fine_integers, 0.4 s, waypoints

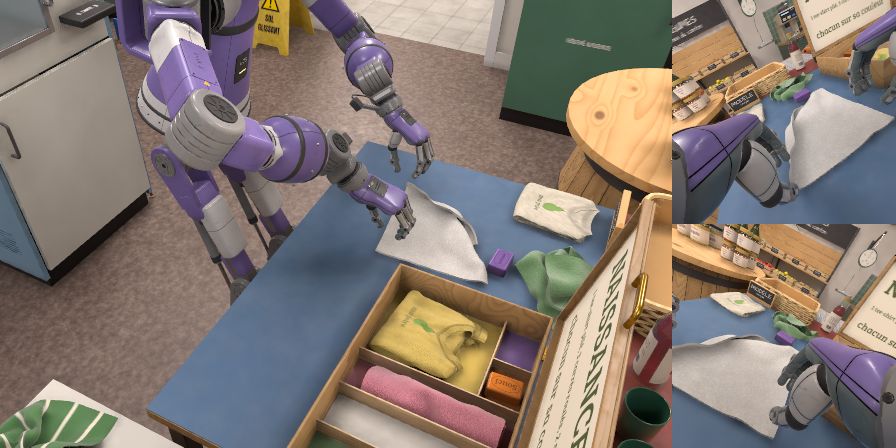R 470 -122 872, 9 16 -98, 99 11 11, 31, tips 15 24 124, 21 70 125, 4 70 125, -13 70 122. L 428 73 870, 8 -17 -98, -99 7 -9, 31, tips 15 -24 124, 21 -70 125, 4 -70 125, -12 -70 121. Base. Camera 786 -1007 1699, -33 67 -66, 89 45 0
47038,-12177,87155,-20527,-23047,-2853,3051,1456,2420,12444,2114,6958,12544,427,6983,12531,-1293,7011,12167,42781,7274,86962,20913,-22553,2743,3116,1510,-2371,12396,2091,-6996,12529,411,-6977,12504,-1233,-7040,12148,0,0,0

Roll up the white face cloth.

46288,-12126,86524,-20731,-22782,-2855,3125,1467,2397,12446,2113,7010,12543,428,7036,12529,-1291,7016,12164,43046,7174,86810,21171,-22489,2856,3162,1524,-2335,12393,2088,-7029,12526,410,-6923,12505,-1236,-7029,12151,1,0,0
